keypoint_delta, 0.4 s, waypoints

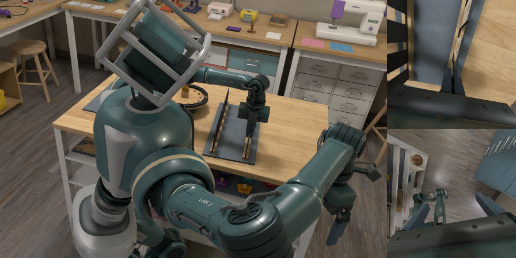R 311 582 550, 0 100 0, 29 0 -96, 110. L 270 761 1136, 0 100 0, 98 0 -22, 3. Base. Camera 835, 4 55 83, 100 -7 0

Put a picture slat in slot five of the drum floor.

L491407515496500500505500499 B500500500
